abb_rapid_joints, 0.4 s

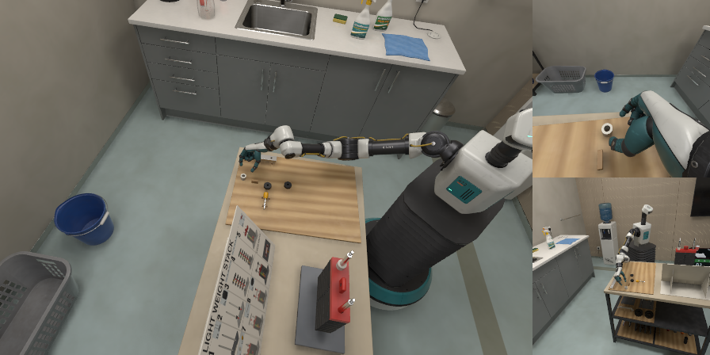R joints 47 49 64 27 -62 63, 599 -672 67, 49 17 -85, 33 -94 0, 28, tips 15 17 124, 15 76 126, 6 43 74, -10 40 66, -21 39 59. Torso joints 201. Base. Camera 1082 -50 1048, -42 -43 -80, -78 63 7
MoveAbsJ [46.6,49.3,64.2,26.8,-62.3,62.7], vmax, fine, tool0;
g_MoveTo 27.6;
Set_thumb [15.0,17.2,124.5];
Set_index [14.8,76.4,125.6];
Set_middle [6.4,43.3,74.1];
Set_ring [-9.9,39.9,66.1];
Set_little [-21.1,39.4,59.3];
Set_torso [200.8];
Set_base [0.0,0.0,0.0];

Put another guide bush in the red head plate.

MoveAbsJ [48.0,47.3,61.4,25.0,-60.6,61.8], vmax, fine, tool0;
g_MoveTo 27.8;
Set_thumb [15.1,17.0,124.5];
Set_index [14.8,76.5,125.6];
Set_middle [6.4,43.5,73.8];
Set_ring [-10.0,40.0,65.6];
Set_little [-21.5,39.3,58.8];
Set_base [-0.1,-0.1,0.0];
